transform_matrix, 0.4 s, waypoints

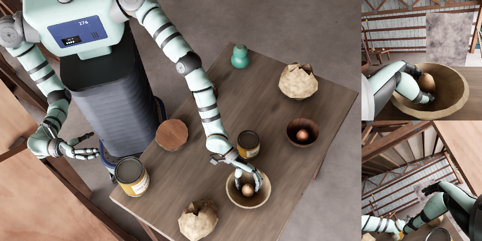R 530 5 280, -19 97 -11, 92 22 32, 81, tips 13 -10 103, 18 89 104, 3 90 105. L 703 477 33, 72 -10 -68, -31 -93 -19, 46, tips 12 -9 105, 18 -67 106, 3 -67 105. Camera 1201 325 1318, -55 -2 -84, 17 97 -14
right matrix: -0.342 0.920 -0.191 0.530 0.043 0.219 0.975 0.005 0.939 0.325 -0.115 0.280; gripper: 0.081; thumb: 0.013 -0.010 0.103; index: 0.018 0.089 0.104; middle: 0.003 0.090 0.105
left matrix: 0.618 -0.309 0.723 0.703 -0.347 -0.932 -0.101 0.477 0.705 -0.189 -0.684 0.033; gripper: 0.046; thumb: 0.012 -0.009 0.105; index: 0.018 -0.067 0.106; middle: 0.003 -0.067 0.105

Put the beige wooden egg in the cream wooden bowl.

right matrix: -0.343 0.920 -0.191 0.530 0.042 0.218 0.975 0.005 0.938 0.326 -0.114 0.280
left matrix: 0.616 -0.316 0.721 0.702 -0.347 -0.931 -0.111 0.477 0.707 -0.182 -0.684 0.034; gripper: 0.048; index: 0.018 -0.070 0.106; middle: 0.003 -0.069 0.105
